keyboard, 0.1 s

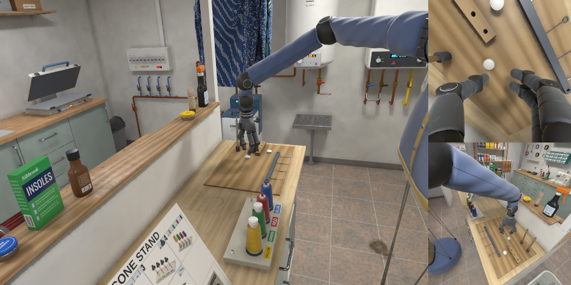R 130 656 1420, 1 100 -1, 49 -1 -87, 42, tips 0 -33 177, 15 31 178, -15 32 178. Base. Camera 1600, -3 39 92, 100 7 0

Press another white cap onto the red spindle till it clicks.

> d1 f6 w9
